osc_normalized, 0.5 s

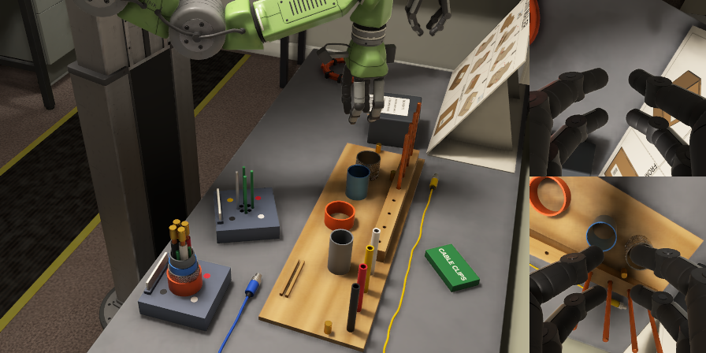R 424 58 994, 0 -1 -100, -67 74 0, 20, tips 18 -18 146, 18 18 147, -18 18 147, -18 -18 147. L 354 575 957, 0 -1 -100, 82 58 0, 15, tips 18 16 147, 18 -15 147, -18 -15 147, -18 15 147. Base. Camera 841 -903 1626, -44 66 -61, 83 55 0

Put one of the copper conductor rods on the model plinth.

[0.340, 0.601, 0.106, 0.002, 0.004, 0.029, 0.69, 0.000, 0.000, 0.000, 0.000, 0.000, 0.000, 0.000, 0.000, 0.000, 0.000, 0.000, 0.000, 0.000, 0.000, 0.000, 0.000, 0.000, 0.000, 0.76, 0.000, 0.000, 0.000, 0.000, 0.000, 0.000, 0.000, 0.000, 0.000, 0.000, 0.000, 0.000, 0.000, 0.000, 0.000]
